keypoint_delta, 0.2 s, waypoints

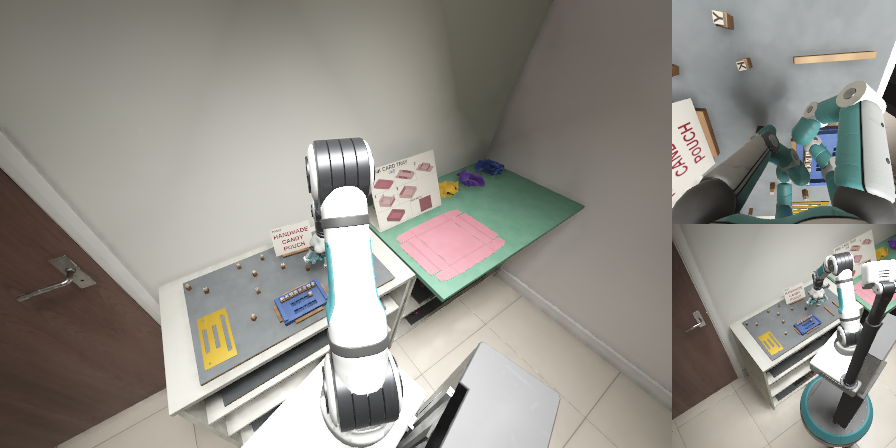R -42 762 622, -1 100 -1, -45 -2 -89, 33, tips 0 28 100, 25 -8 109, 11 15 147, -16 22 108, -17 -6 147. Base. Camera 854, 0 68 74, 100 0 0

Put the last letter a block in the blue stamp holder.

R523500557500500498502501507t500500500i500501501m500500500r500500500l500500500 B500500500
